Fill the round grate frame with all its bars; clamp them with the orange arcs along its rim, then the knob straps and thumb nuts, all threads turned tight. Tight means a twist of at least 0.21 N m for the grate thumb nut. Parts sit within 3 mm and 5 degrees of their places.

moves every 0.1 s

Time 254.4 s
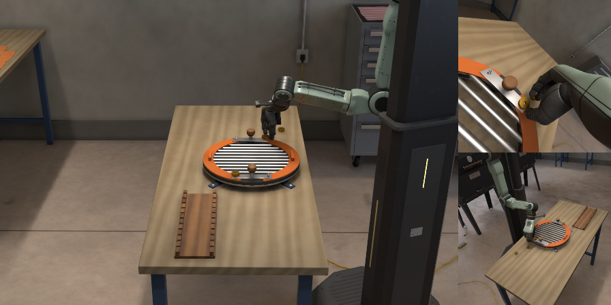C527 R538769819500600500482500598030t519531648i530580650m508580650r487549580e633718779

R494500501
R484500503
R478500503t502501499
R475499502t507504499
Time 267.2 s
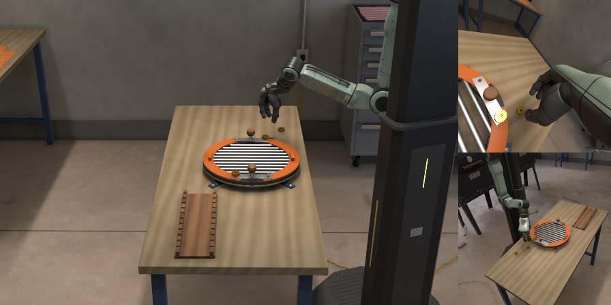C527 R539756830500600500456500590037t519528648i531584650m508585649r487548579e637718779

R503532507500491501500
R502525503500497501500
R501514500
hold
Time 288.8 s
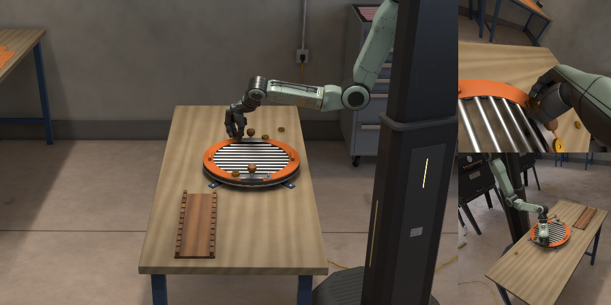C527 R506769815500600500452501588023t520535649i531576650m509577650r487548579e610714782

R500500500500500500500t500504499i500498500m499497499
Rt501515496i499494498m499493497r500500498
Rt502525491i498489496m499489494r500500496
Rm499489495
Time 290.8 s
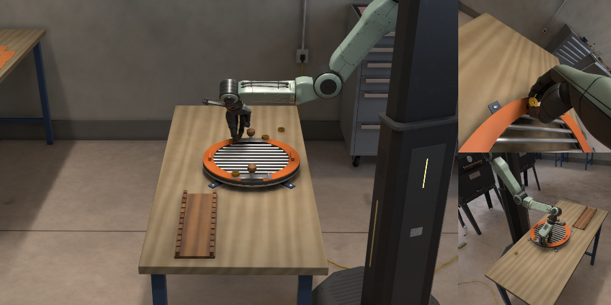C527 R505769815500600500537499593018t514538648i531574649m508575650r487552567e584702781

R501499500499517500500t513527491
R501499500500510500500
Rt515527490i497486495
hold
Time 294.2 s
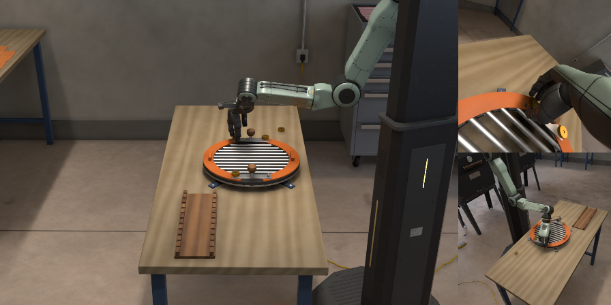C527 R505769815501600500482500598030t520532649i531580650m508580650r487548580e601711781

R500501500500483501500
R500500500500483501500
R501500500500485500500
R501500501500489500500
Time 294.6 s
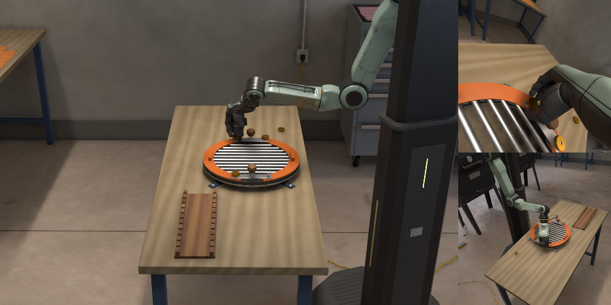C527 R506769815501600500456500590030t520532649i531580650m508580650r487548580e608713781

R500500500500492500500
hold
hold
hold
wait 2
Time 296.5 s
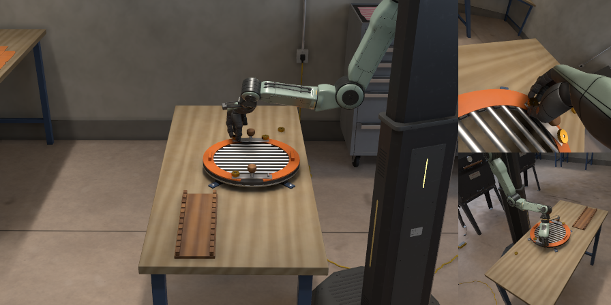C527 R505769815499600499476500597017t516538648i532573649m508576650r487549572e604712781

R500500500500517500500t508529490r500501497
R501499501500517499500
R501499501500517499500t511528490r500501497
R501500501500517500500
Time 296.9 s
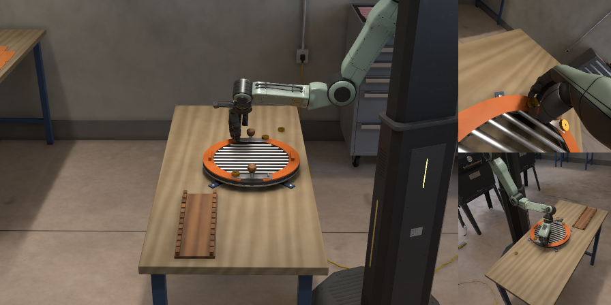C527 R505769815499600500501500600017t513538648i532573649m508576650r487550569e597709780

R501499501500517500500t514529490r500501498
R501499501500517499500
R502500501499518499500
R502500501499518499500
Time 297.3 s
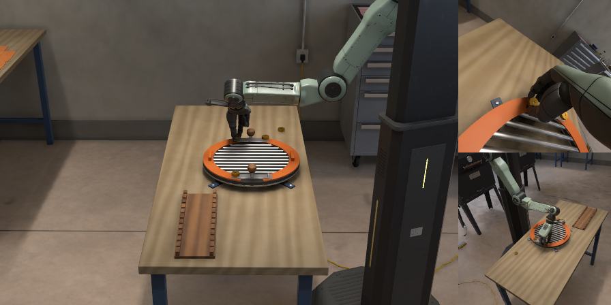C527 R505769815499600500523501597018t517538648i532572649m508577650r487551567e588705781

R502500501500517500500
R502500501500517500500
R503500500499516499500m499483492r500501500
R503500500499511499500
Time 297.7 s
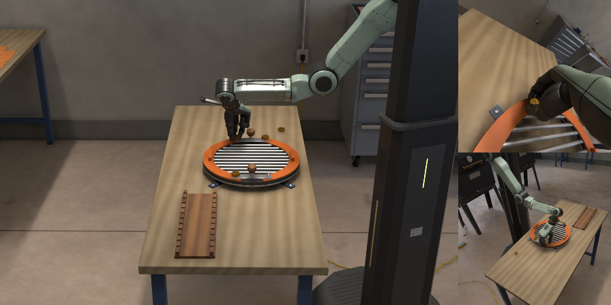C527 R504769816499600500547501588013t526541648i531570648m508577650r487552567e580700781

Rt503527489i498492497
Rt496522491m499482492
hold
R501499499500500500500t494522491m500482492
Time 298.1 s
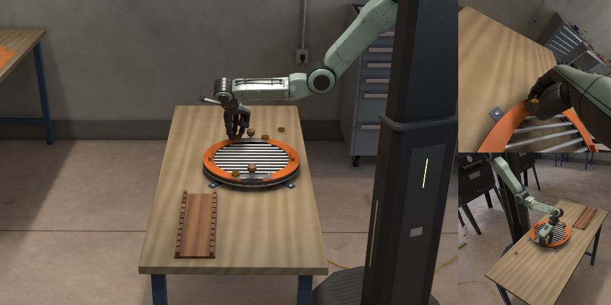C527 R504769816499600500549501587011t528543648i530569648m507577650r487552567e579699782

hold
hold
Rt494522491i499495498
R501499500500500500500
hold
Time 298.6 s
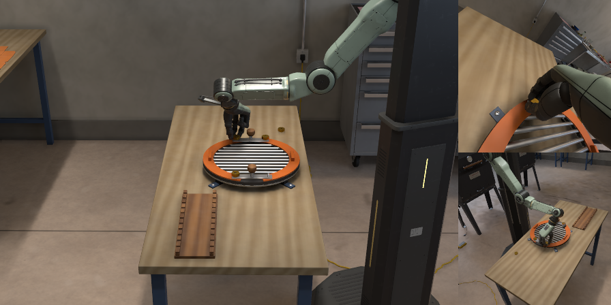C527 R504769816499600500549500587011t526542648i530568648m508577650r487552567e578698782

R501499499t493522491i499496499
hold
Rt496520492
R503500498t496510497i500498500m500491497
R505500497499500499500t501500500i500500499m500500501
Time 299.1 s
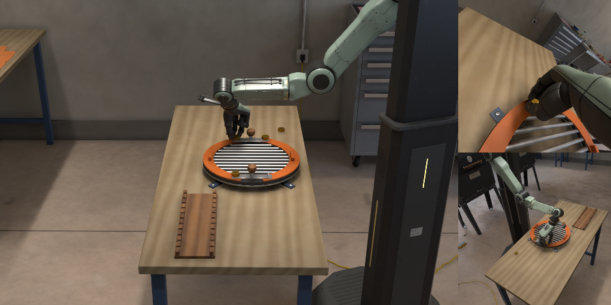C527 R504769816499600500549500587012t526542648i530568648m508577650r487552567e578698782

R506500497i500501500m500501500
R505501497t499500499
Rt498500499i500500499m500501499
Rt498499499i500501499
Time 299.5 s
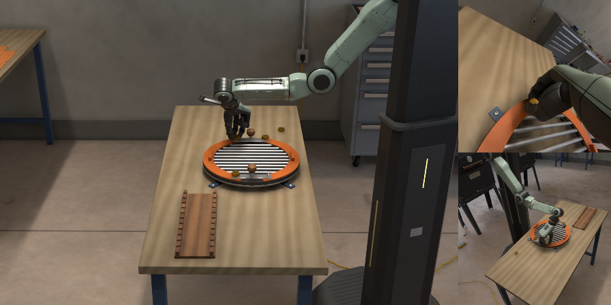C527 R504769816499600500549500587016t528540648i530571649m508579650r487552567e579698782

Rt497495500i499505499m500505499r500499501
Rt493489501i500511501m500507500r500498506
Rt491487501i499513501r500497508
Rt494491500i500510501m500502500r500497508
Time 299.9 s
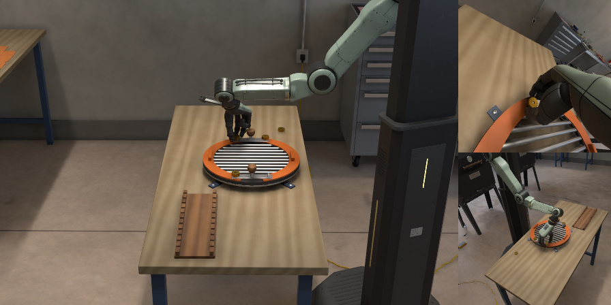C527 R505769815500600500549500587031t523532648i530579649m509585650r487550571e579699782

Rt498498500i500503501m500499500r500499506
Ri501499501r500500504
hold
hold
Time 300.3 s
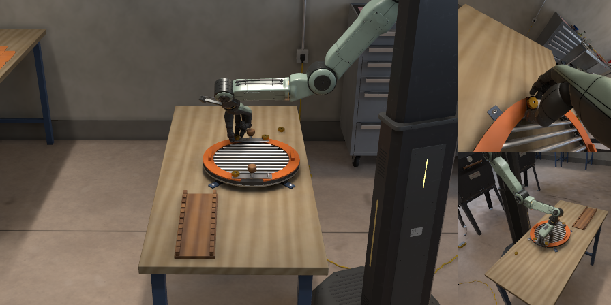C527 R505769815500600499549501587038t519527648i531584650m508585650r487548579e579699782

Rt500501500
hold
hold
R500490500
R501480501500499500500
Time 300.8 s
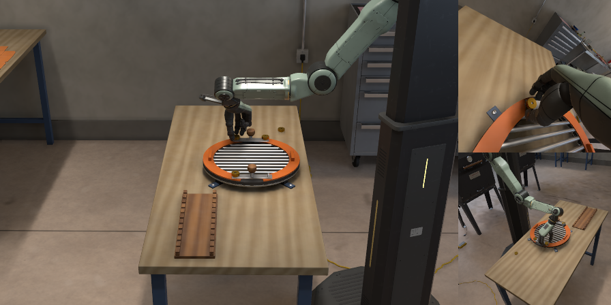C527 R505766815500600500549501587038t519528648i531584650m509585650r487548579e579699782

R505472505500494500500
R510469509500490500500
R514473512500486500500
R516481514500482500500
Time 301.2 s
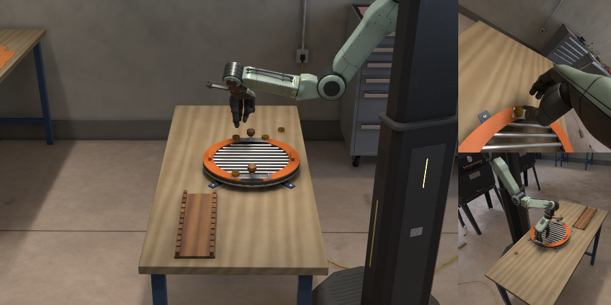C527 R510754819499600499533501594038t519528648i531584650m509585650r487548579e588704782

R516488515500481500500
R516492515500481500500
R515495514501481500500
R515497514501481500500
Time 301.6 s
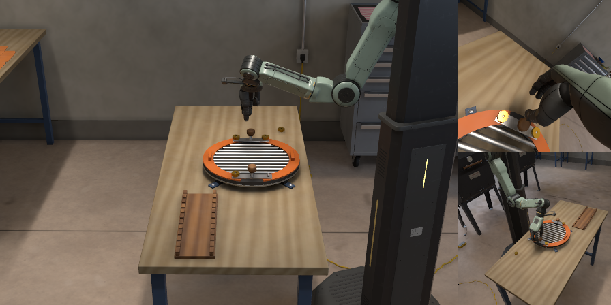C527 R517751825500600499504501600038t519528648i531584650m509585650r487548579e602711783

R514498513500481500500
R514498513500482501500
R514499513501482501500
R514500513501481500500
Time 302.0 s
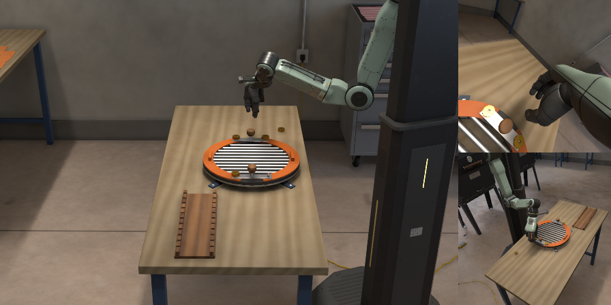C527 R523750831500600500475500597038t519528648i531584650m509585650r487548579e614715784

R514500513500481500500
R513500512500482500500
R513500512500482501500
R514501512500481501500
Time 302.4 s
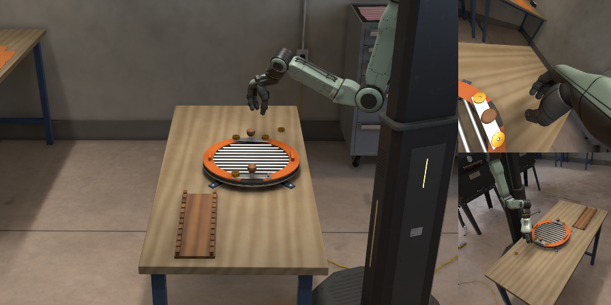C527 R528750836500600499452501588038t519528648i531584650m509585650r487548579e624717784

R514501513500481500500
R513500513501482500500
R513500512501482500500
R513500512500481500500
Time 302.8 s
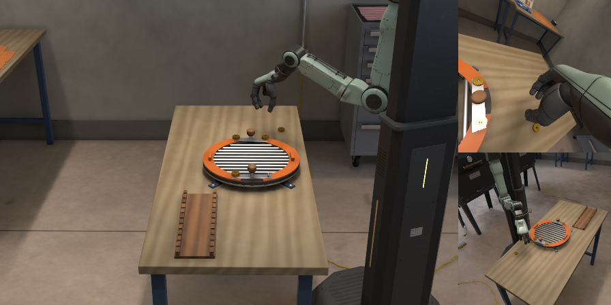C527 R535750842500600500426500568038t519528648i531584650m509585650r487548579e631718783

R514501513500481500500
R514501513500481501500
R514502513500481501500
R514503514500482500500
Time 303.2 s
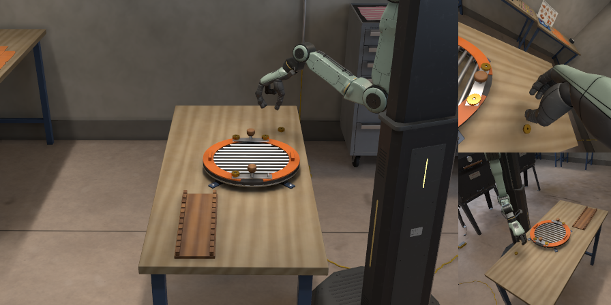C527 R541751848499600499410499544038t519528648i531584650m509585650r487548579e633718784

R515505514500482499500
R515507514500481500500
R515510514500481500500
R516513515500481500500
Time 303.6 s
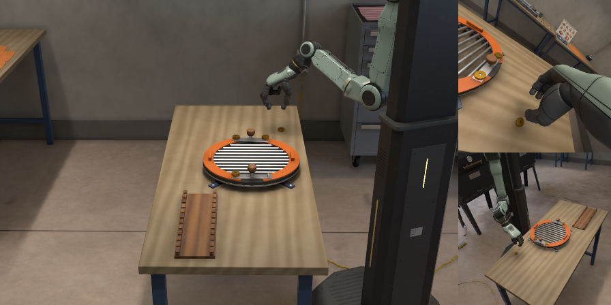C527 R548755854499600499401499516038t519528648i531584650m509585650r487548579e631718788

R516522514500482500500
R514530513500484500500
R509530509501489499500
R504525504501495499500
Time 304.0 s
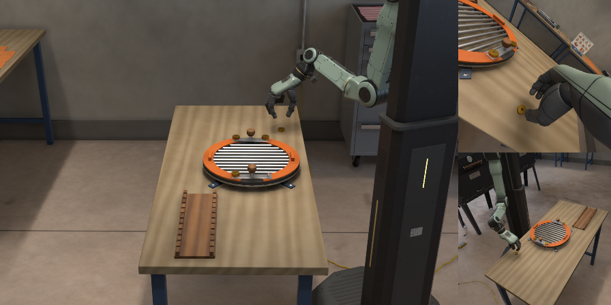C527 R553767858500600499400500496038t519528648i531584650m509585650r487548579e630717793

R502515501
hold
hold
hold
hold
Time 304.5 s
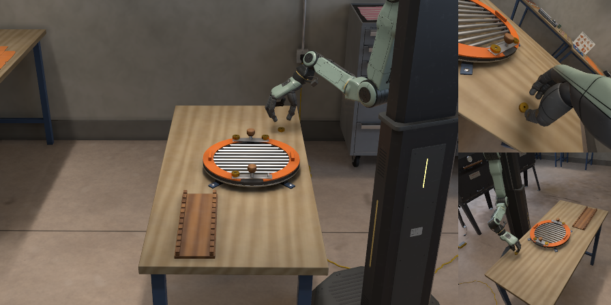C527 R553769858500600500400500495038t519528648i531584650m509585650r487548579e630717793

R500507500
R500514500
R501520499
R501523499
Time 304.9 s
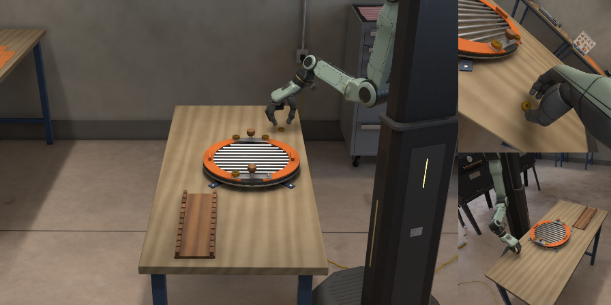C527 R553775858500600499400500495038t519528648i531584650m509585650r487548579e630717793

R501520499
R500513500
R500507500
hold
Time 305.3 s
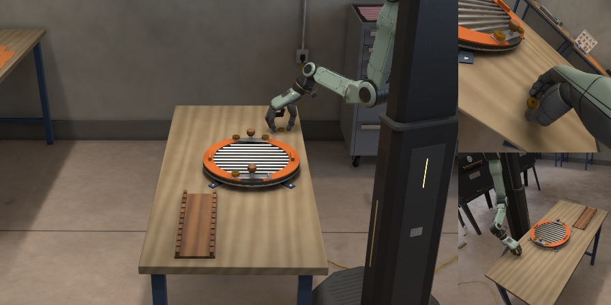C527 R553781858500600499400500495038t519528648i531584650m509585650r487548579e630717793

hold
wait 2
Rt500502500i500496500m500496500
Rt500504500i500495500m500495500
Ri500495500m500495500
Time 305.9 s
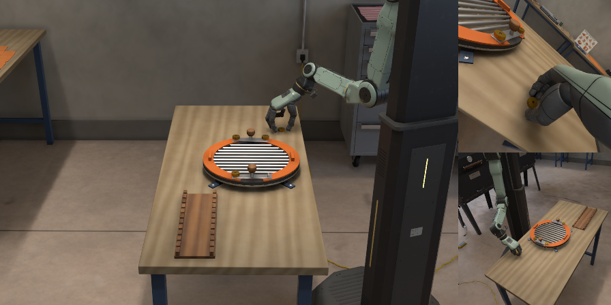C527 R553781858500600500400500495033t519530648i531581650m509582650r487548579e630717793

Rt500504500i500495500m500495500
Rt500503500i500495500m500495500
Rt500503500i500494500m500495500
Rt500504500i500494500m500495500
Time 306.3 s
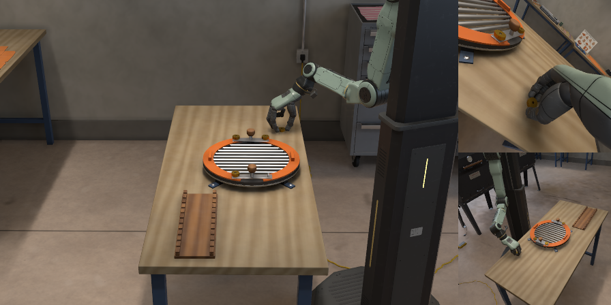C527 R553781858500600500400500495023t520533648i531575650m508576650r487548579e630717793

Rt500499500i500497500m500494500
Rt500502499i499498499m500499499
Rt501507498i499497498m499498498r500500498
Rt501512497i499496498m499498498r500500496
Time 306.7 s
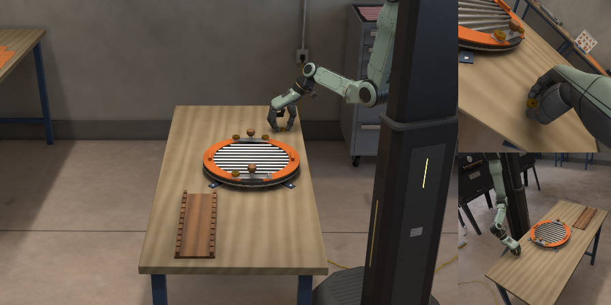C527 R553781858500600500400500495022t519533648i531573650m508574650r487549579e630717793

Rm500497499
Rt501510498r500500497
Rm500496498r500500497
Ri499495499r500500497
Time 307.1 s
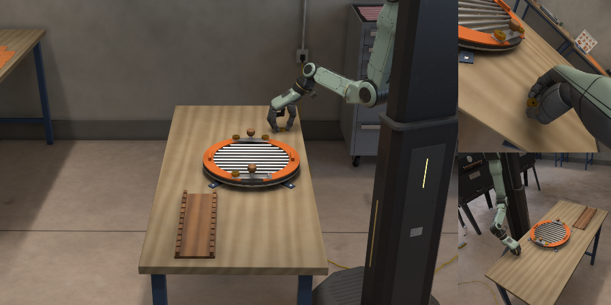C527 R553781858500600500400500495020t519535648i531573650m508574650r487549574e630717793

Rr500501497
Rm500496499r500501497
hold
R500495500r500501497
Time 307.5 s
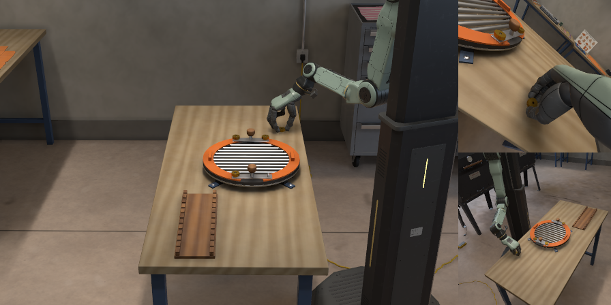C527 R553781858500600500400500495020t519535648i531573650m508574650r487550571e630717793

R500486500
R500474500
R500461498r500502499
R499453493500498500500
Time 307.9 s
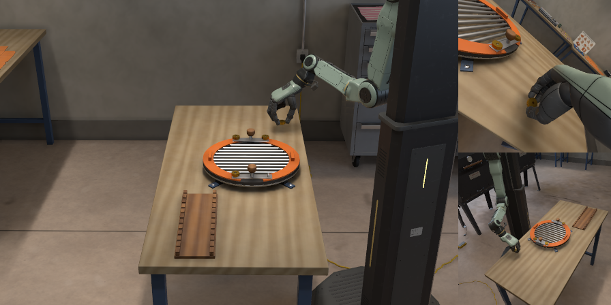C527 R553770858500600500400500496020t519535648i531573650m508574650r487551568e630717792

R497450485500494500500
R495456474499490499500
R493465463499486499500
R492477455499484500500
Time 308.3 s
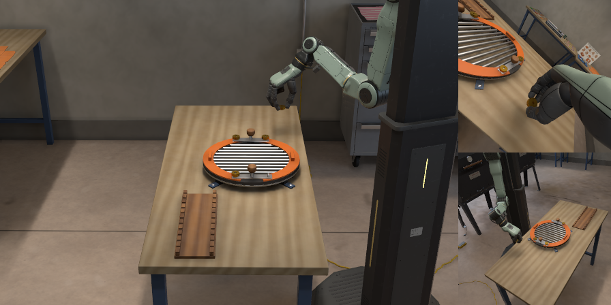C527 R551751847500600500402500482020t519535648i531573650m508574650r487552568e630717791

R492487451499482500500
R492495451499481500500
R492498453499481500500
R492500453499481500500
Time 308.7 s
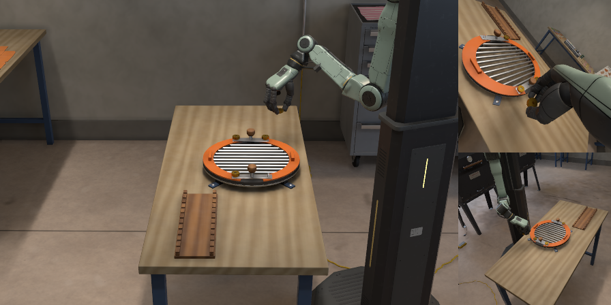C527 R548748827500600501410500456020t519535648i531573650m508574650r487552568e630718787

R492501453499481500500
R492501453499481500500
R492500454499481500500
R492500454499481500500
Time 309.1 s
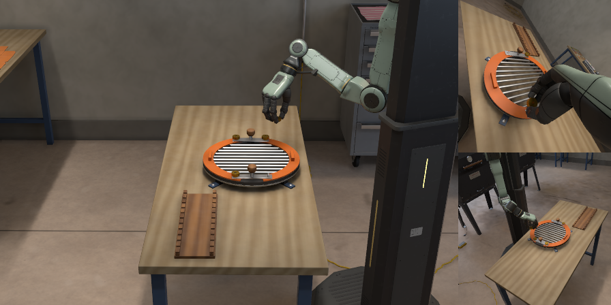C527 R544748809500600501424501435020t519535648i531573650m508574650r487552568e630718785

R492500455499481500500
R491500454499481500500
R492500454499481500500
R492500454498482500500
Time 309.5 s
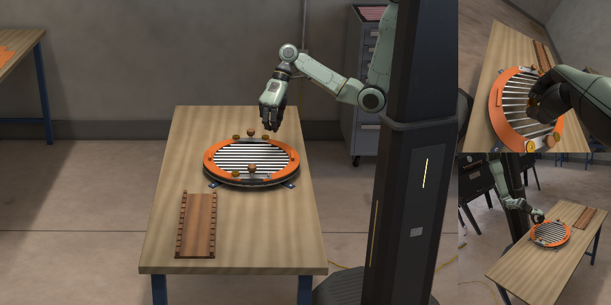C527 R540747787500600501448501415020t519535648i531573650m508574650r487552568e626717784

R492500454498481501500
R492500453499481501500
R492501452499481500500
R491502452499482500500
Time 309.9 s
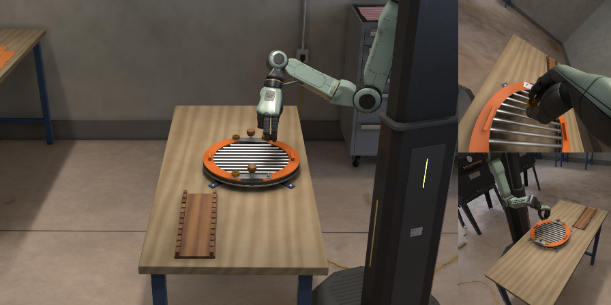C527 R537748769500600501470501404020t519535648i531573650m508574650r487552568e620716782

R491504452499482500500
R492509455499483500500
R493515460499486500500
R495519469499489500500
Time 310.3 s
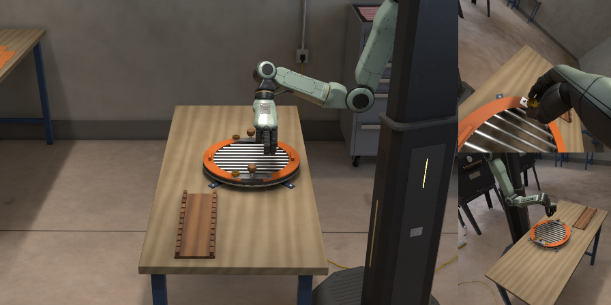C527 R533752747500600501498501400020t519535648i531573650m508574650r487552568e611715778

R497519479499492501500
R499516488499496501500
R499511495499498500500
R499506498
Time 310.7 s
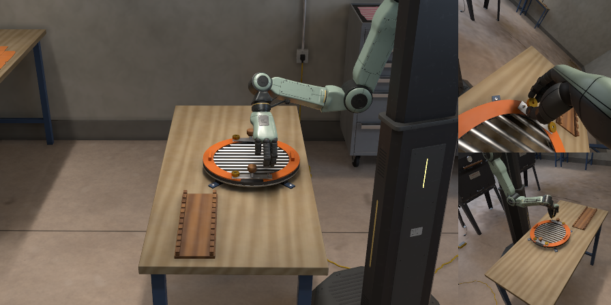C527 R532758741500600501506501400020t519535648i531573650m508574650r487552568e609714777

R500502499
hold
hold
hold
R500500500t500508498
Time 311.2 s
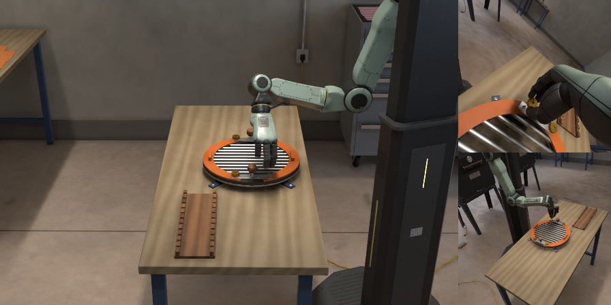C527 R532759741500600500506500400020t519535648i531573650m508574650r487552568e609714777

hold
hold
hold
R501506500
